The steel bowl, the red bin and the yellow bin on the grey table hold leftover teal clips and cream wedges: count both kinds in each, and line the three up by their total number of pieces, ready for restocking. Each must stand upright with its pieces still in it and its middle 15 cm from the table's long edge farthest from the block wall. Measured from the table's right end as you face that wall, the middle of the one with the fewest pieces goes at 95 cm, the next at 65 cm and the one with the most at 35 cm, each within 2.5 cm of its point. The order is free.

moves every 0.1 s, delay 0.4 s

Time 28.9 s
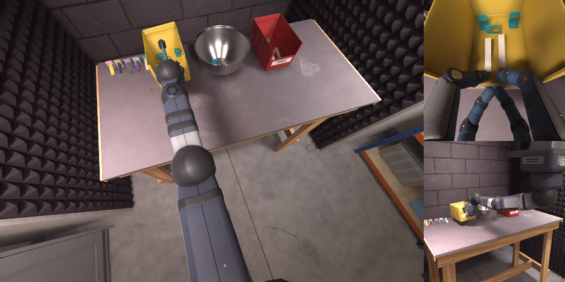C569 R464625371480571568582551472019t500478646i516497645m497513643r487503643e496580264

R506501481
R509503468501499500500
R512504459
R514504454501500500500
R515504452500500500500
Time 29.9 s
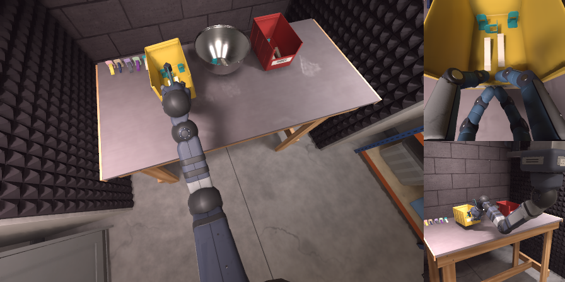C569 R472627345479571567582550472018t500479646i516496646m497513643r488503643e501611247

R515505451
R514504453500500500500
R513504454
R511503463500500500500
R508503474
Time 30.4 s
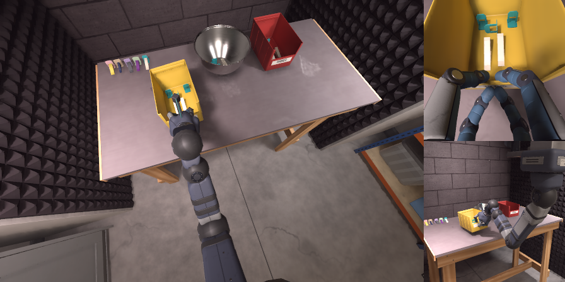C569 R480630318480572566582549472018t500478646i516496646m497513643r488503643e507627230

R504501487i486505493r509496496
R501500495
hold
hold
Ri487503493r509497496
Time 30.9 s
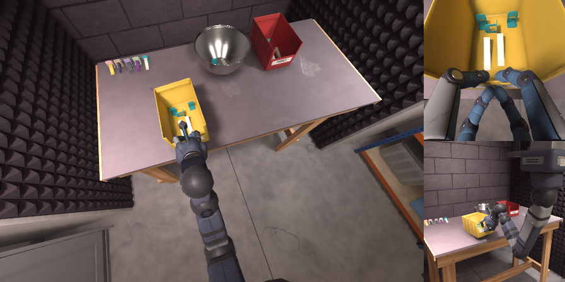C569 R485632298480573565583549471018t500479646i516496646m497513643r488503643e512635214

R500499500501500500500 B500496500
B500489500
B500482500
R501499501 B500475500
B500469500
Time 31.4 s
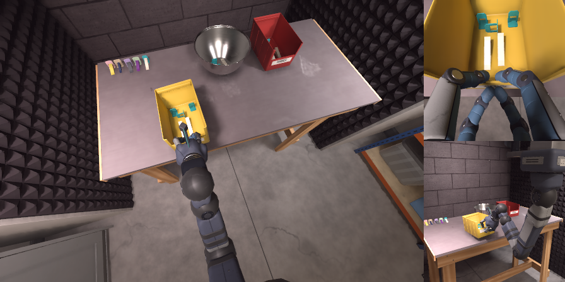C569 R485632298480573565583548471018t500479646i516497646m497513643r488503643e512635213

B500464500
B500459500
B500453500
B500448500
B500444500
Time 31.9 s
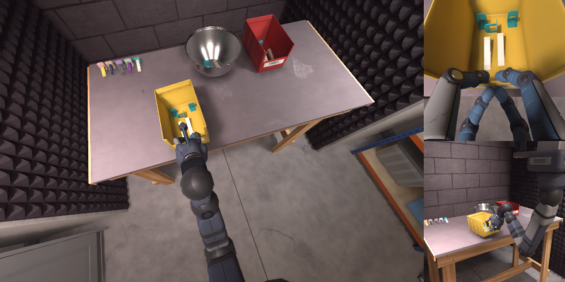C569 R485632298480574565583548471018t500479646i516497646m497513643r488503643e512635214

B500440500
B500436500
B500433500
B500431500
B500429500
